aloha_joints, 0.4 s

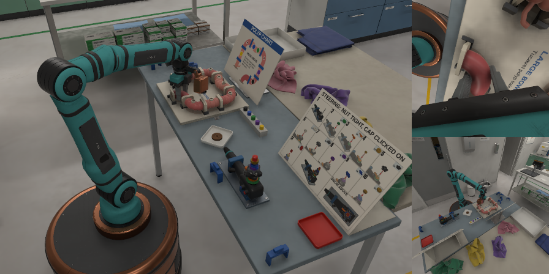R joints -8 -15 121 0 74 83, 486 57 897, 0 0 -100, 97 26 0, 40. Base. Camera -420 -1108 1848, 52 58 -63, 74 -67 0
[-0.134, -0.266, 2.110, -0.003, 1.298, 1.441, 0.36, 0.000, 0.000, 0.000]

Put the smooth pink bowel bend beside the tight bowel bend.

[-0.134, -0.265, 2.110, -0.003, 1.299, 1.441, 0.48, 0.000, 0.000, 0.000]
